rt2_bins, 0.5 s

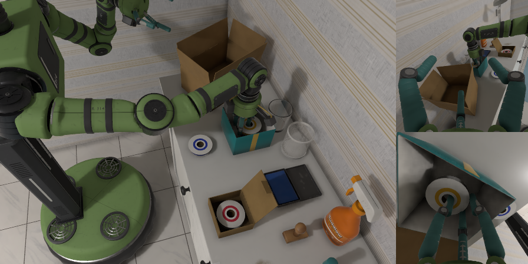R 636 -197 63, -1 0 -100, -50 -87 0, 33. L 464 60 319, 68 -73 -11, -72 -69 12, 102. Camera 346 -724 818, 16 58 -80, 96 -27 0

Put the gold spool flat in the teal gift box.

0 128 128 103 128 128 128 186 128 128 128 128 128 128 0
